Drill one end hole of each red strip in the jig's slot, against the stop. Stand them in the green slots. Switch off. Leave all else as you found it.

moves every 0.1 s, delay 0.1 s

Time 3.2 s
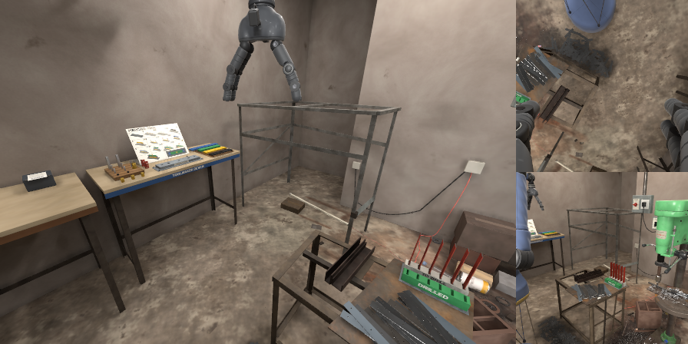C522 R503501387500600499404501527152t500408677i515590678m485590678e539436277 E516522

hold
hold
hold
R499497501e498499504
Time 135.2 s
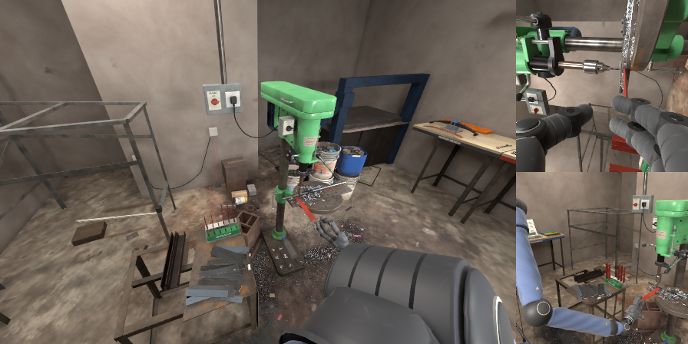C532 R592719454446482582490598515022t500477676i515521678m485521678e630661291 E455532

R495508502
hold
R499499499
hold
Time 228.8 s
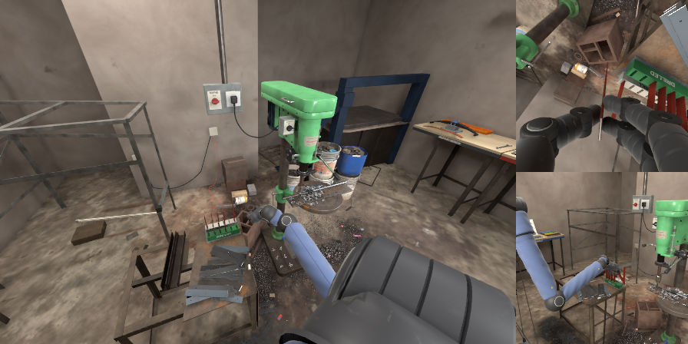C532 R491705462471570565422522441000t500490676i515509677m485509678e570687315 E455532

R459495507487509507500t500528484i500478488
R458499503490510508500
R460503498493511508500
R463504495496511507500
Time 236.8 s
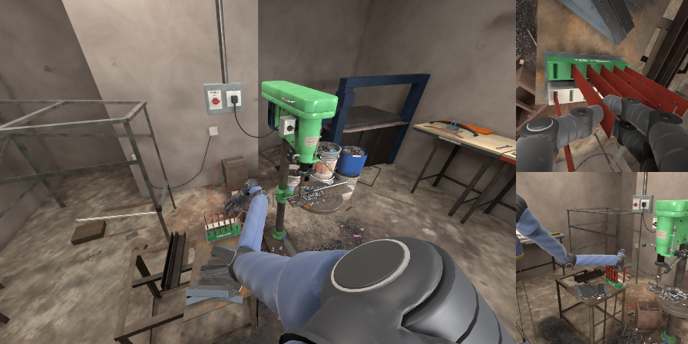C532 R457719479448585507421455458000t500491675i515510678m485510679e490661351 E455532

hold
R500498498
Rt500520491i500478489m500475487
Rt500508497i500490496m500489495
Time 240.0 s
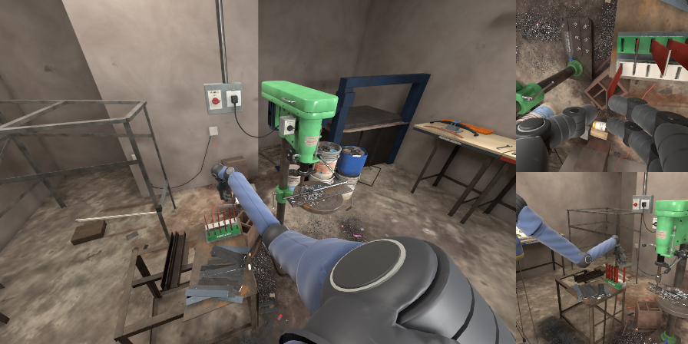C532 R458701497521592533408530474013t500482676i515517678m485517678e521650374 E455532

hold
hold
hold
hold
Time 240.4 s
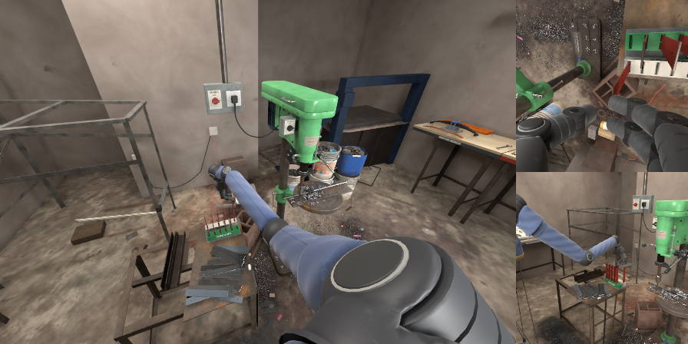C532 R458701498524591534409533476013t500482676i515517678m485517678e521649375 E455532

hold
hold
R499497498
hold
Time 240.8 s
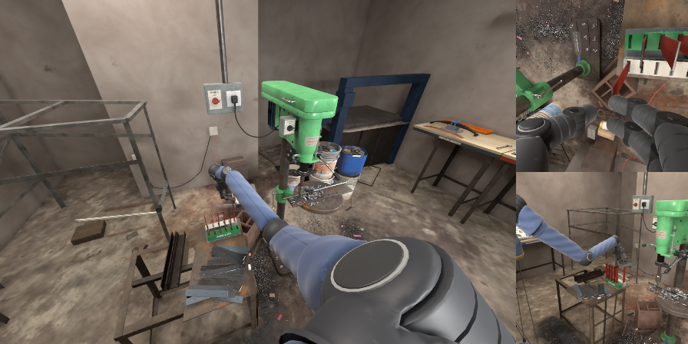C532 R458701498524591534409533476013t500482676i515517678m485517678e521649375 E455532

R499498498
hold
hold
hold
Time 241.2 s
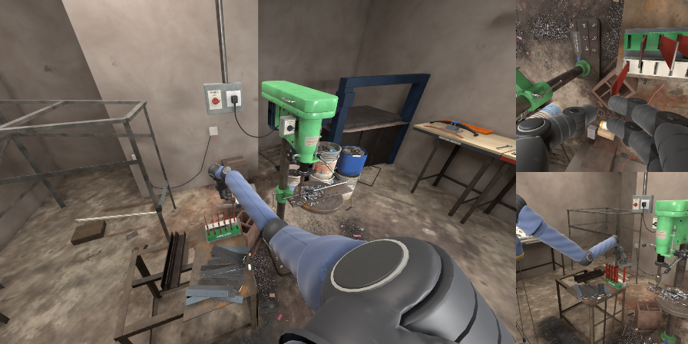C532 R457701498524591534409533476013t500482676i515517678m485517678e521649375 E455532

hold
hold
hold
R500503499
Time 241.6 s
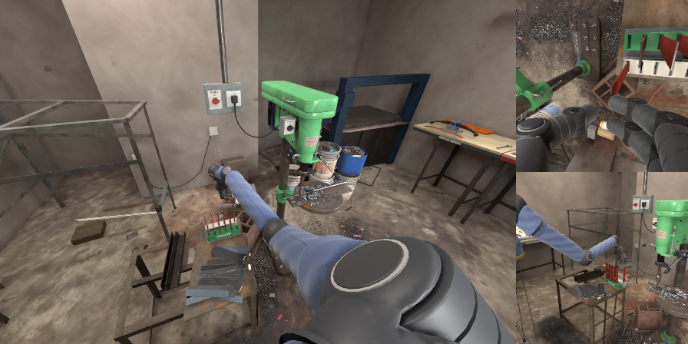C532 R457701498524591534409533476013t500482676i515517678m485517678e521649375 E455532

R501509499
R501515499
R501518499
R501520499
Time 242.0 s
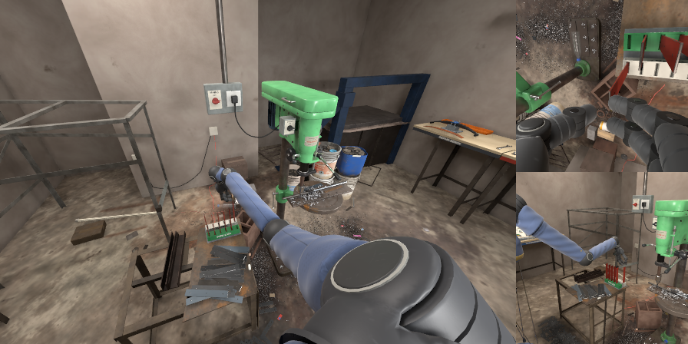C532 R458706498524591534409533476013t500482676i515517678m485517678e521649375 E455532

R501519498499500501500
R500518498
R499517498500500500500
R500514498
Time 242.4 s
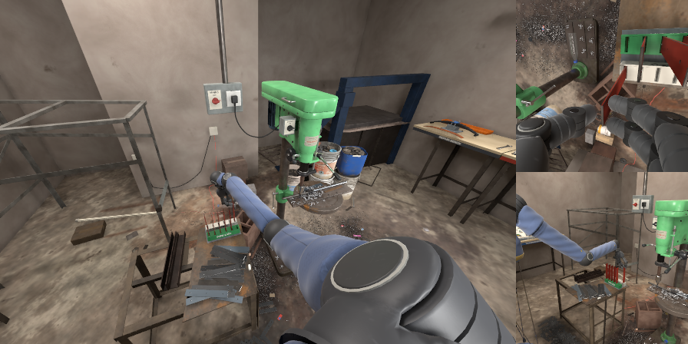C532 R458715498523592533409532475013t500482676i515517678m485517678e521649375 E455532

R500509498
R500504498
hold
hold
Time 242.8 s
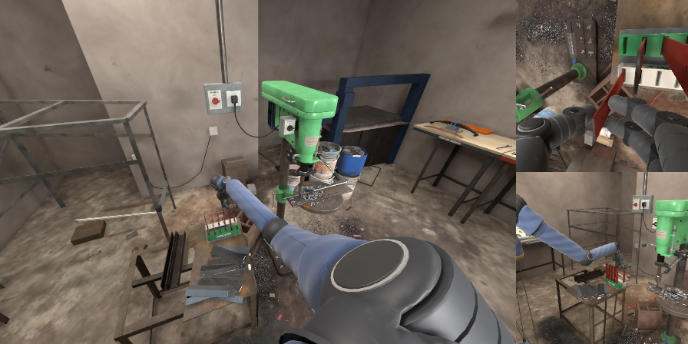C532 R458719498524591533409533476013t500482676i515517678m485517678e521649375 E455532

Rt500504500i500496500m500497500
Rm500496500
Rt500505500i500495500
Rt500505500i500495500m500496500
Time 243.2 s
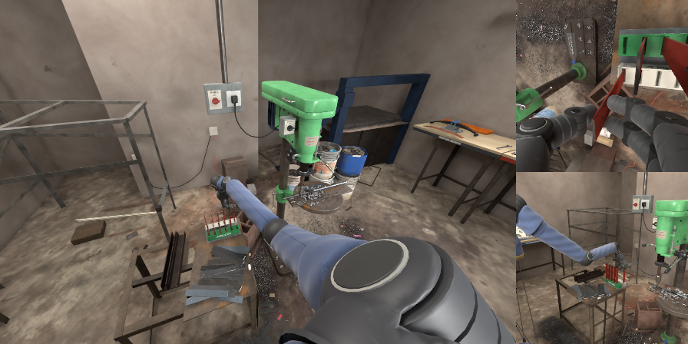C532 R458719498524591533409532476007t500485676i515514678m485514678e521649375 E455532

Rt500505500i500495500m500496500
Rt500499500i500499500
Rt500506497i500496498m500497498
Rt500517491i500487494m500489495
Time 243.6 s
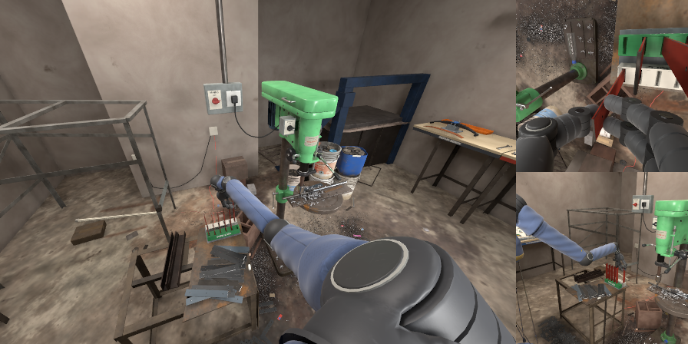C532 R458719498524591533409532476003t500486677i515512678m485512678e521649375 E455532

Rt500527485i500480490m500482491
Rt500528484i500478489m500480490
Ri500478489m500479490
hold
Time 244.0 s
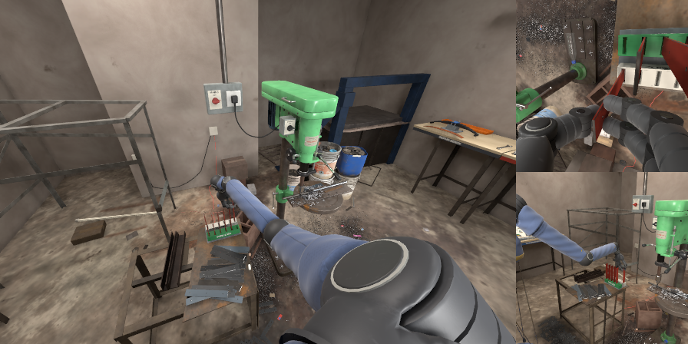C532 R458720498523592533409532475000t500490675i515511677m485511677e522649375 E455532

hold
hold
hold
hold
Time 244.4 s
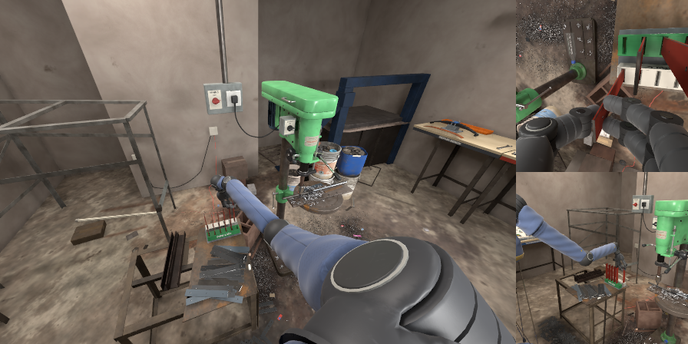C532 R458719498523592533408532475000t500490675i515511677m485511677e522649375 E455532

hold
R501495499500499502500
R501492499498498506500
R502488499497497510500
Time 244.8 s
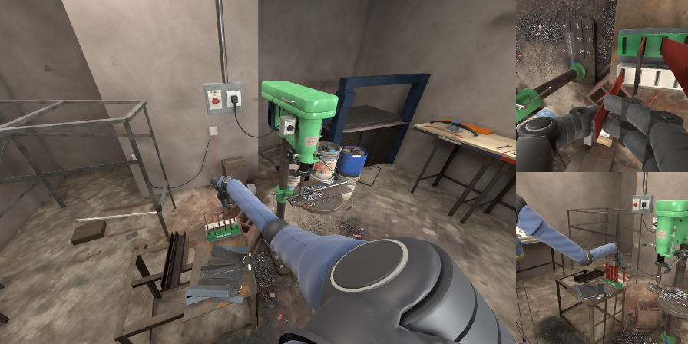C532 R458719498521592532408529474000t500490675i515510677m485511677e522650374 E455532

R501485498496497513500
R502483498495496514500
R502481497496495515500
R504479492499494513500
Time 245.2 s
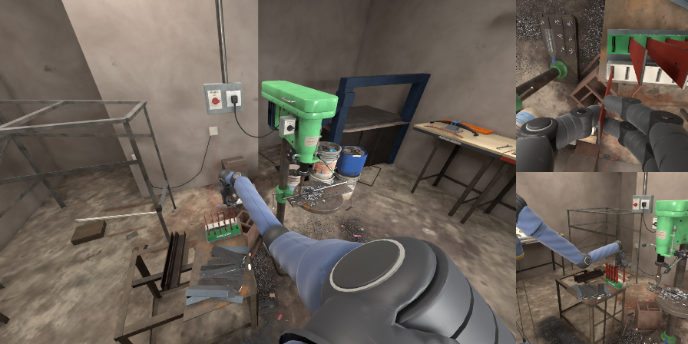C532 R458713498500596526406509468000t500491675i515511677m485511677e519655369 E455532

R507478484502493511500t500524486i500477489
R511478472506491507500
R516480463509490503500
R520485458511490500500
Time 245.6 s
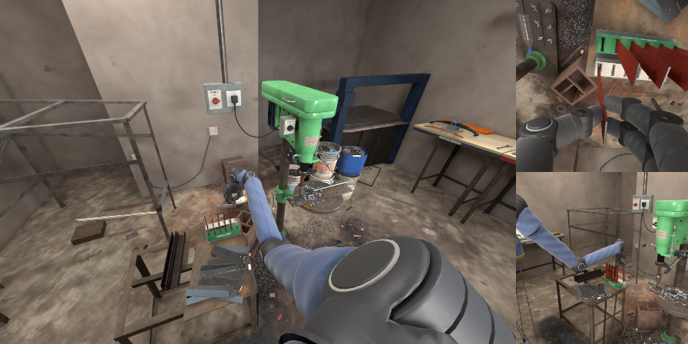C532 R462705490483594530410497457000t500492674i515510677m485511677e518668354 E455532

R524488460512489499500
R530493467513489497500e541528463
R534497474514490496500e558524466
R536500479514491495500e569519468
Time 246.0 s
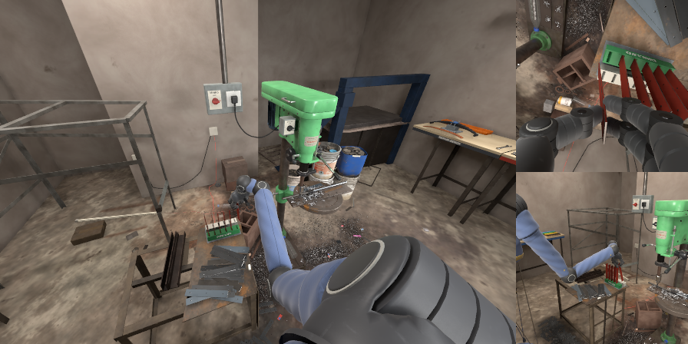C532 R473701476479587544417509444000t500492674i515510677m485511677e534681337 E455532

R535500482514492495500e571514468
R536500484515492495500e573509466
R536501484516492496500t500523487m500478489e572505463
R537500484516492495500e575498467
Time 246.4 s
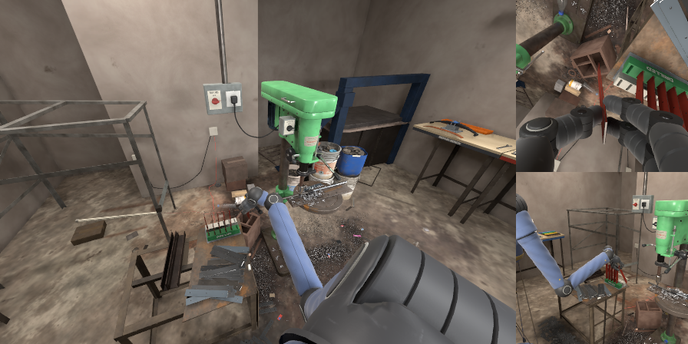C532 R488702469479578559426527438000t500492674i515510677m485511677e563686322 E455532

R537500484515493495500e579490472
R536501485515493496500e578483474
R537502484516492496500e573481471
R538501484516491495500e565480468
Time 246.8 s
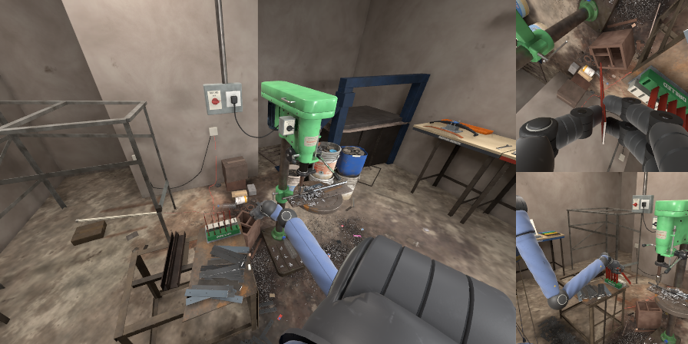C532 R503702464477566572435545438000t500492674i515510677m485511677e594680310 E455532

R539501483516492495500e556481466
R540501484517492495500e548481464
R541502483517492495500e542483462
R541501484517492495500e536483463
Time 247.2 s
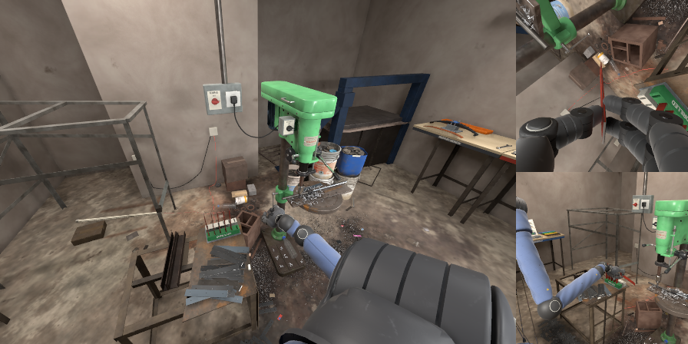C532 R520703458472550582447563443000t500492674i515510677m485511677e616672296 E455532

R541501484517492494500e532484465
R541501484518492494500
R540502484517492495500t500522488i500477488
R541502484517492495500
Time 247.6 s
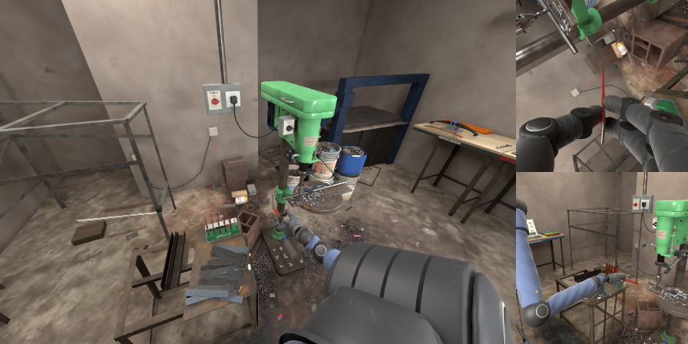C532 R537703452464532588459579455000t500492674i515510677m485511677e629664282 E455532

R541501485517492495500
R540502485517492495500
R539502486517492495500
R538502488516493494500
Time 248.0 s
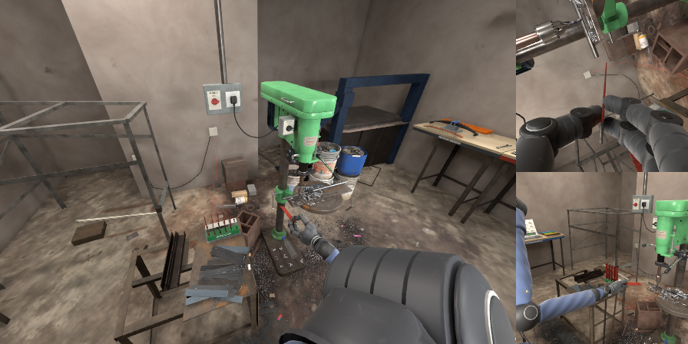C532 R554704446455514588470591470000t500491675i515510677m485511677e638656275 E455532

R536503493515495493500e505494496
R533506500515499492500e497502500
R528508508514503491500e490510506
R524510514512507490500
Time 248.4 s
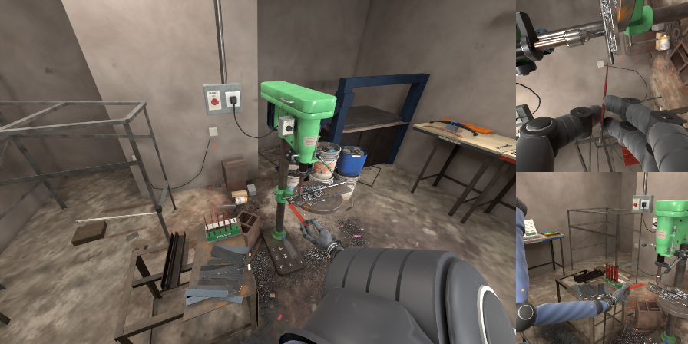C532 R569707444452500587482598489000t500491675i515510677m485511677e639655274 E455532

R521510517511509490500
R518509516509508491500
R513507513507507493500
R508504508505505495500
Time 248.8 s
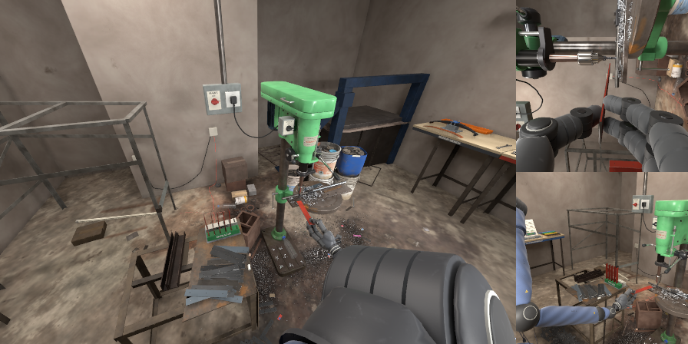C532 R579711451460494592495600505000t500491675i515510677m485511677e633660277 E455532

R503502503
hold
hold
hold
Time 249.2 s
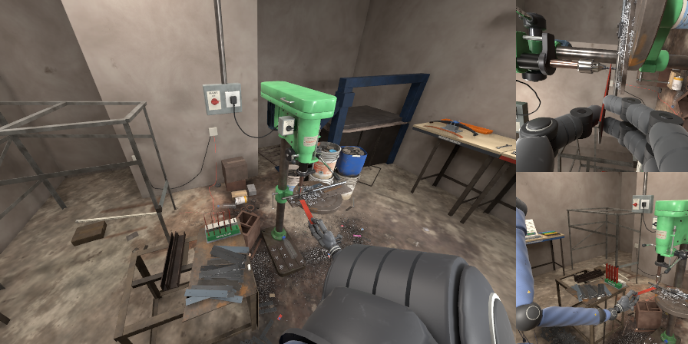C532 R580712453463492593499600508000t500491675i515510677m485511677e632661278 E455532

R500498499
R500498500
hold
R499499500501500500500
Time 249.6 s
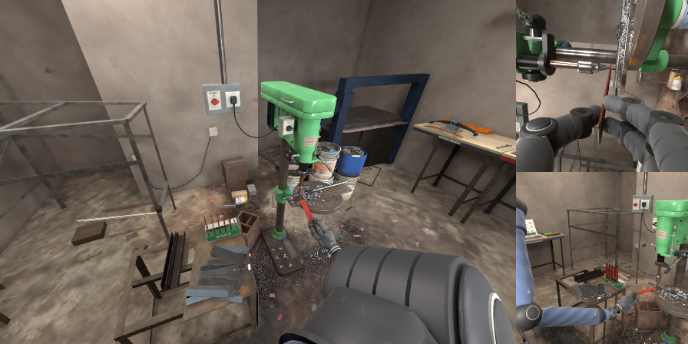C532 R580712453463492593499600508000t500491675i515510677m485511677e632661278 E455532

hold
hold
hold
hold
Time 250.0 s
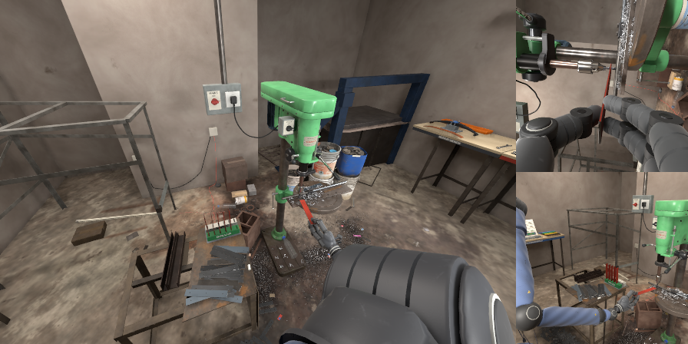C532 R580713453463492593499600508000t500491675i515510677m485511677e632662278 E455532

hold
hold
hold
hold
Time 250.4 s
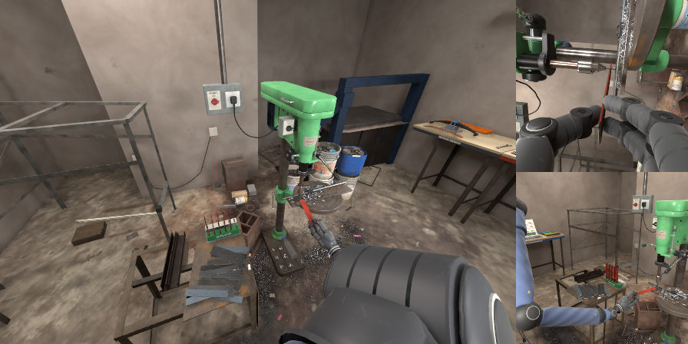C532 R580713453463492593499600508000t500491675i515510677m485511677e632662278 E455532

Rt500522488i500476487m500478488
hold
hold
hold
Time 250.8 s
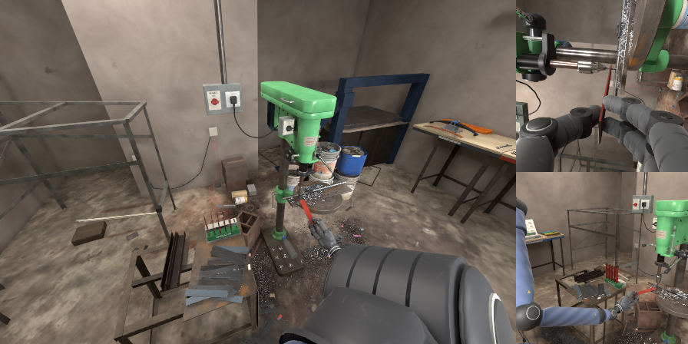C532 R580713453463492593499600508000t500491675i515510677m485510677e632662278 E455532

hold
hold
hold
hold
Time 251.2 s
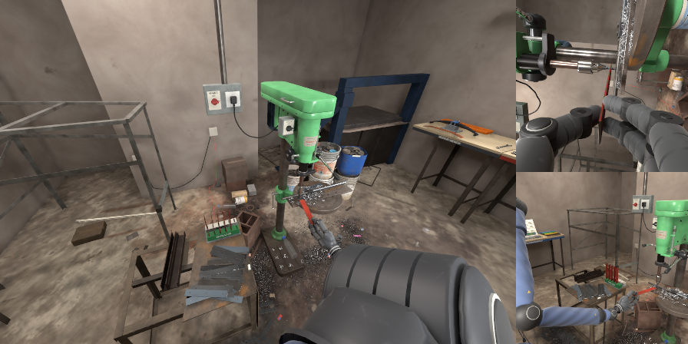C532 R580713453463492593499600508000t500491675i515510677m485510677e632662278 E455532

hold
hold
hold
hold
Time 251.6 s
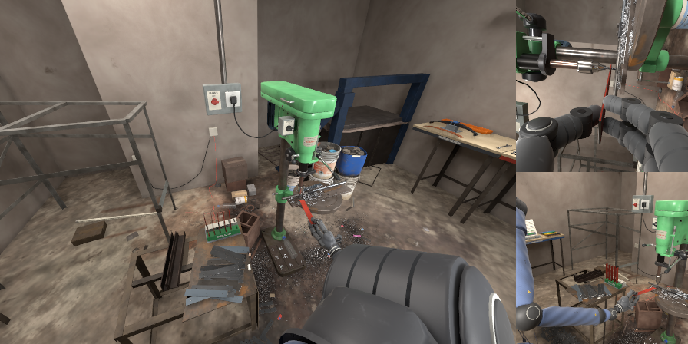C532 R580713453463492593499600508000t500491675i515510677m485510677e632662278 E455532

hold
R501503499499500498500
R503508499498500497500
R502511499
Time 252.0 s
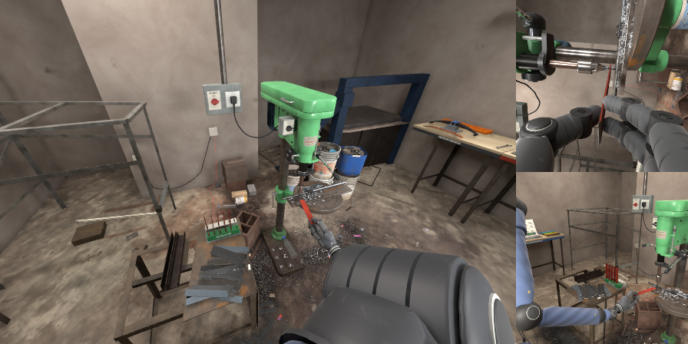C532 R581714453463494593500600507000t500491675i515510677m485510677e633661279 E455532

R500510500
R498508500500500499500
R498505499499500499500
R499503499499499500500
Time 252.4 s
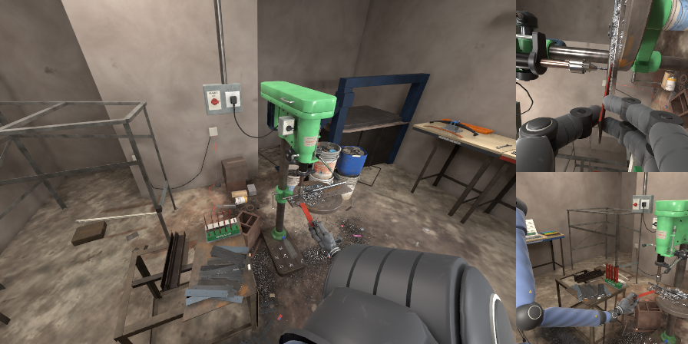C532 R581719453463496593502600506000t500491675i515510677m485510677e632662280 E455532

R501500501499496500500
R509499507500491500500
R517499514500487500500
R518500519500487501500
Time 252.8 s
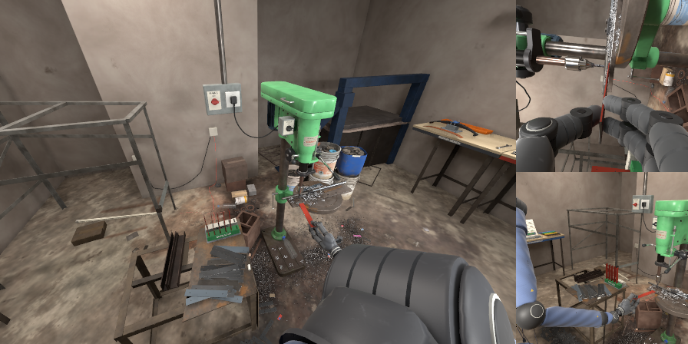C532 R583720455455496589501600505000t500491675i515510677m485510677e636657287 E455532

R512500521500490502500
R504500522500494502500
R498500521501497502500
R495499518501499502500
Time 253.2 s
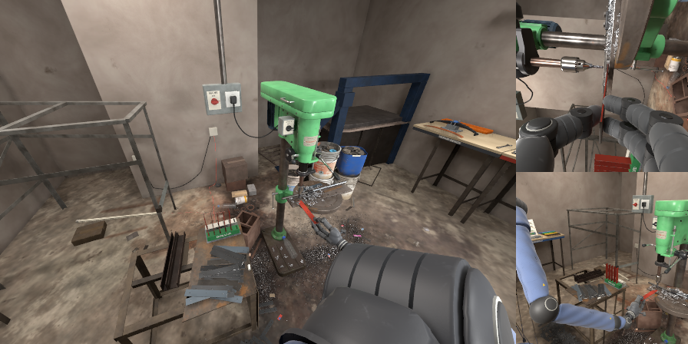C532 R587720463444495583497600505000t500491675i515510677m485510677e634656300 E455532

R495500515501500502500
R496499511
R498499507t500522489m500478488
R499498503
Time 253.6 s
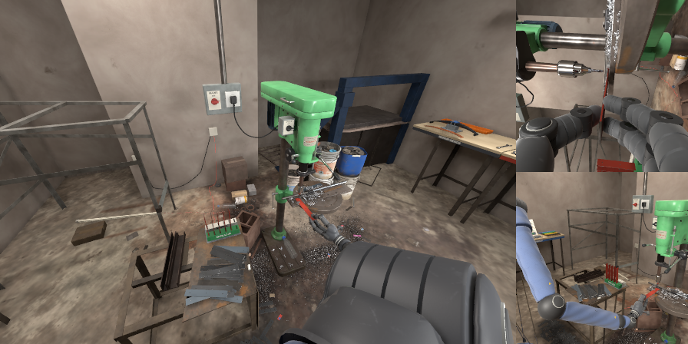C532 R585721470444492582495600506000t500491675i515510677m485510677e630657305 E455532

hold
hold
Rt500517492i500482491m500483492
Rt500506498i500494498m500494498
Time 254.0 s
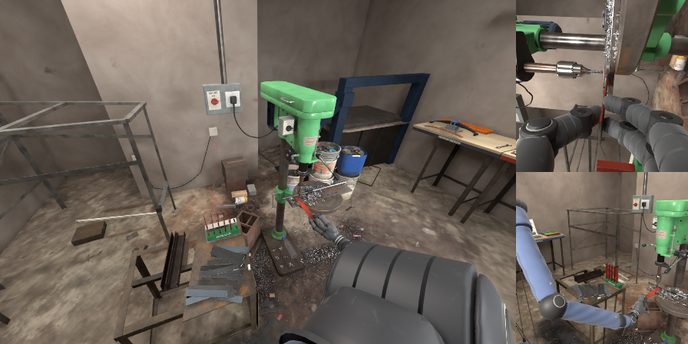C532 R585721470444493582495600506000t500491675i515510677m485510676e630657305 E455532

Rt500499500i500501500m500501500
Rt500498500i500502500m500502500
Rt500497500i500503500m500503500
Rt500497500i500503500m500504500
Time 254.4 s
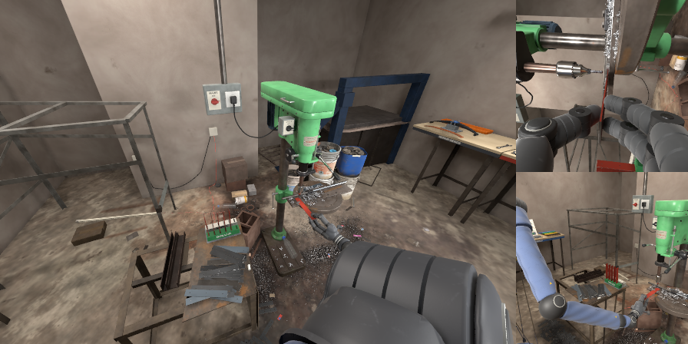C532 R585721470444492582495600506001t500488676i515512677m485512677e630657305 E455532

Ri500503500
hold
Rt500499499
Ri500501499
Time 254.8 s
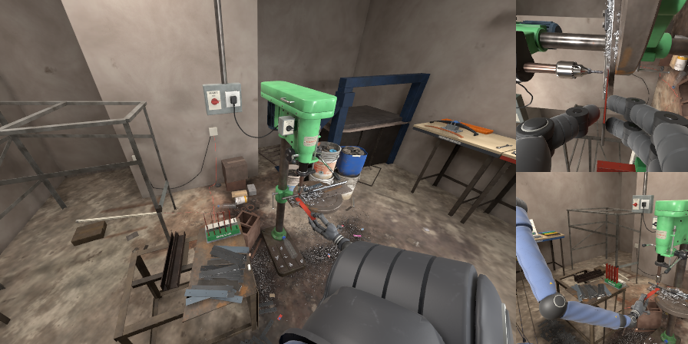C532 R585721470444492583495600506008t500486676i515516678m485516677e630657305 E455532

R500498498t500496500i500504499m500503500
R502498494t500491501i500507500m500509500
R504499487t500491501m500510501e501502491
R506499479i500504501m500507501e504501483
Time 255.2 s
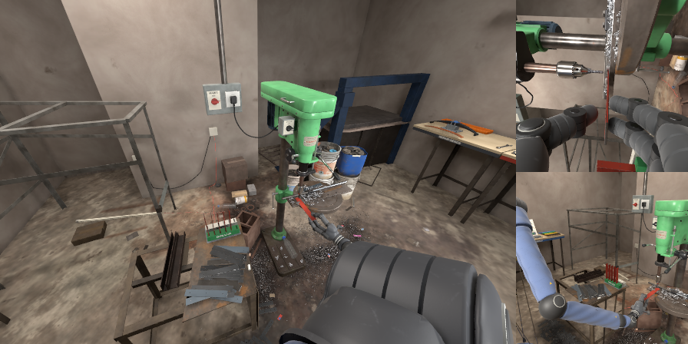C532 R586721469444492583495600506018t500480676i515520677m485521677e631657303 E455532

R509498472500500500500i500502501m500501501e508499478
R514492471e511495476
R517485473m500498500e513492477
R519473484501501501500e514489483
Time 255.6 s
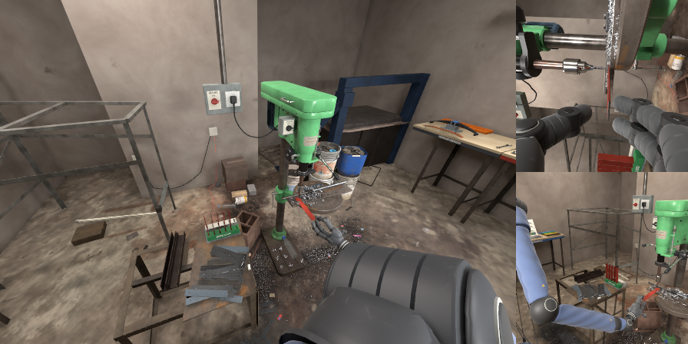C532 R591719458444493583496600505026t500476676i515523678m485524678e637655291 E455532

R521461496502502501500
R521453506503502502500
R522451509503502502500
R522449511503502502500
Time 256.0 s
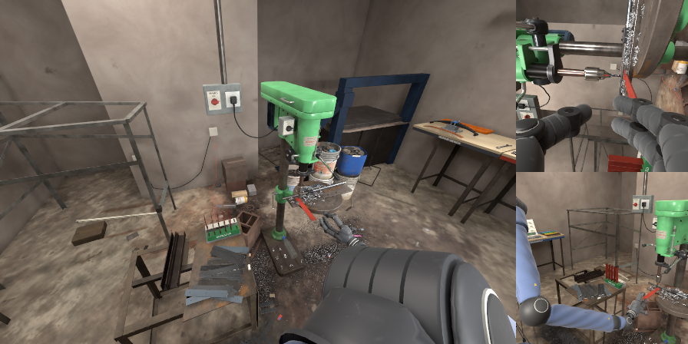C532 R600703458447490584494600508025t500476676i515523678m485524678e644647287 E455532

R522449510503502501500t500499501
R522449510503502501500
R522449510503502502500e508490500
R522449511503502502500e506492501
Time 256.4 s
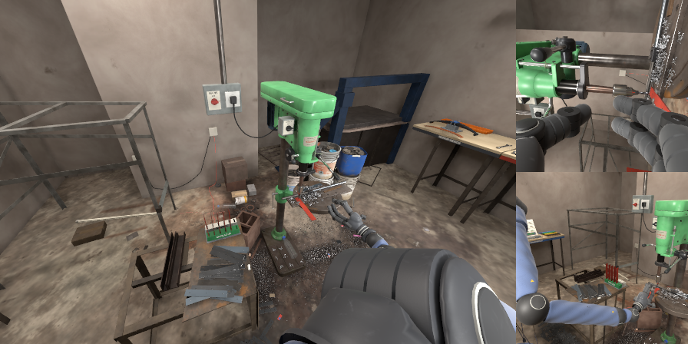C532 R610682462449486585493599511026t500475677i515523678m485524678e650640286 E455532

R521451512503502502500
R516456515503502501500
R510465519502502501500
R501477524502502501500
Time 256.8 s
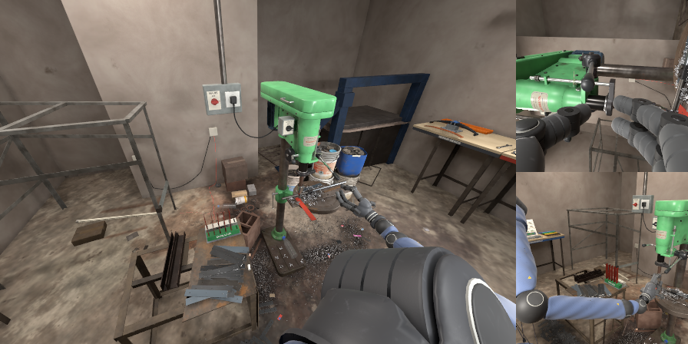C532 R618663468452482586491598515026t500475677i515523678m485524678e654635288 E455532

R494487528
R491493528
R491493525
R493495518500500500500
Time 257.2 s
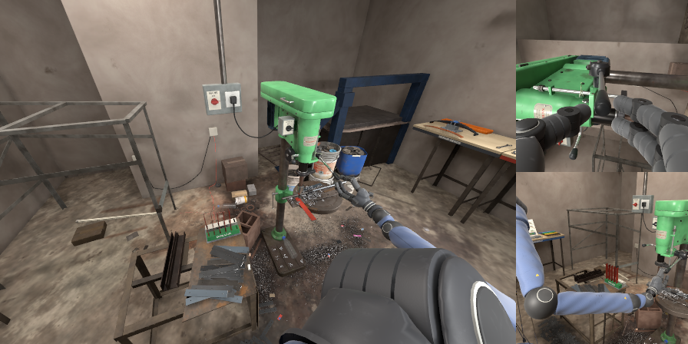C532 R616658480453481586490598517026t500475677i515523678m485524678e651635298 E455532

R494495511
R497497505
hold
hold
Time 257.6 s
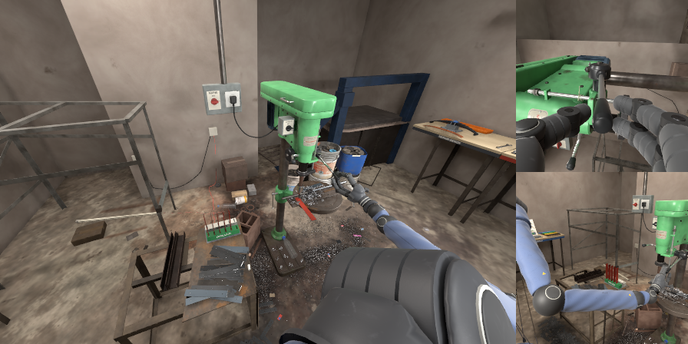C532 R615657484453481586490598517026t500475677i515523678m485524678e650635302 E455532

hold
hold
hold
hold
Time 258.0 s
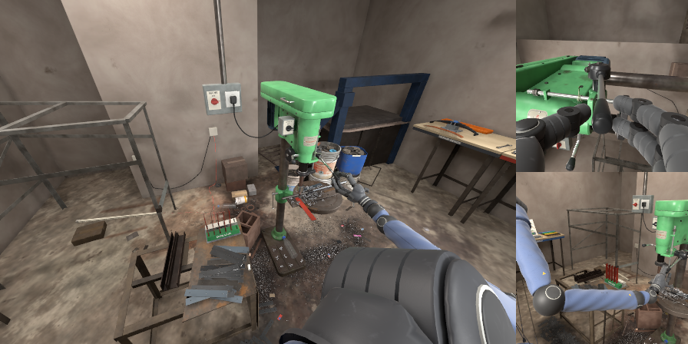C532 R615657484453481586490598517026t500475677i515523678m485524678e650635302 E455532

hold
R498500499t500504500i500496500m500496500
R498503500501500501500t500506500i500495500m500495500
R498509502502500501500t500506500i500495500m500495500
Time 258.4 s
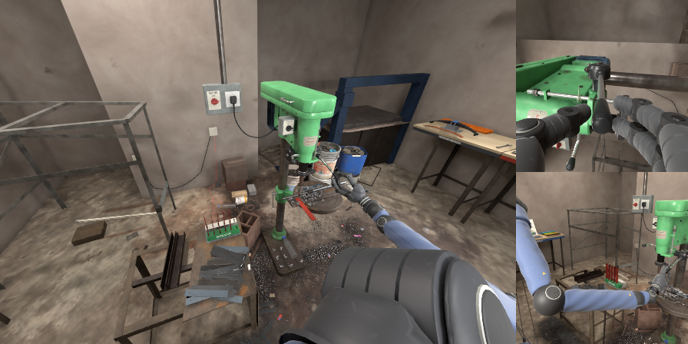C532 R614657484453481586490598517023t500476677i515522678m485522678e650636302 E455532

R497516505502500501500t500501499i500495500m500495500
R496523508503500501500i500495500m500495500
R495527510504500502500i500495500m500495500
R495529512504500502500i500495500m500495500
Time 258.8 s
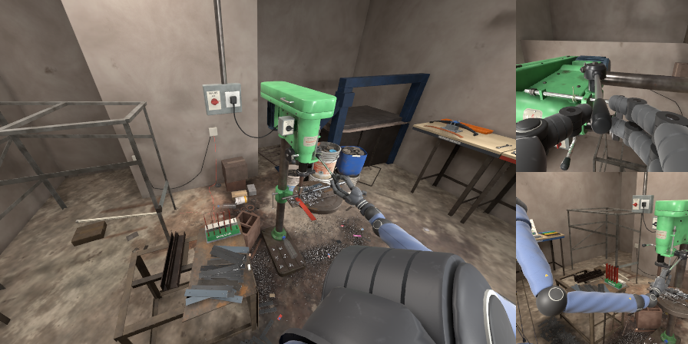C532 R614665487453476585488597521018t500475677i515516678m485516678e643644308 E455532

R494527513503500502500i500495500m500495500
R495520511502500502500t500502499i500495500m500495500
R496513507502501501500i500495500m500494500
R497507504t500506498i500498498m500497498
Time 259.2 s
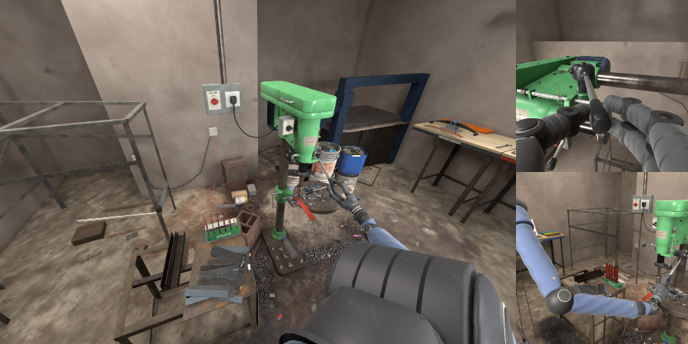C532 R612675492454470584485595526015t500473677i515510678m485512679e633651315 E455532

R498503503t500515495i500493496m500493496
R499502502500500500500t500522492i500489494m500489494
R499502502t500522491i500489495m500486493
R498503502500500500500t500521492
